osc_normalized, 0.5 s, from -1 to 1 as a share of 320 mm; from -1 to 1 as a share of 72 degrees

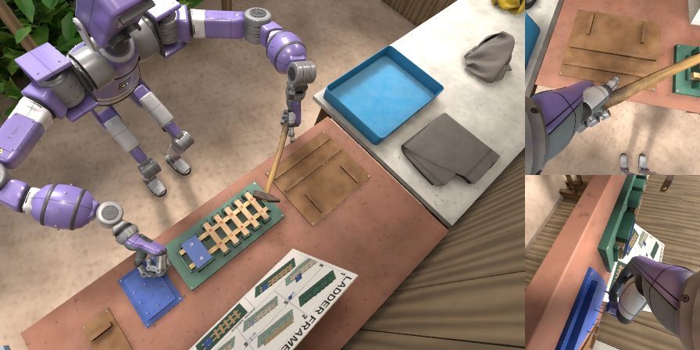R 648 -374 839, 68 -60 -41, 66 75 1, 0, tips 18 40 106, 19 51 108, 7 43 68, -10 42 60. L 570 240 880, -43 -54 -72, -71 -28 64, 0, tips 64 -97 78, 22 -39 63, 6 -41 53, -12 -40 47. Base. Camera 890 -285 1770, -23 36 -90, 74 67 8

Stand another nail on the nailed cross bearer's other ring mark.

[0.008, 0.019, 0.085, 0.000, 0.000, 0.004, 1.00, 0.000, 0.000, 0.000, 0.000, 0.000, 0.000, 0.000, 0.000, 0.000, 0.000, 0.000, 0.000, 0.000, 0.000, 0.000, 0.000, 0.000, 0.000, 1.00, 0.000, 0.000, 0.000, 0.000, 0.000, 0.000, 0.000, 0.000, 0.000, 0.000, 0.000, 0.000, 0.000, 0.000, 0.000]
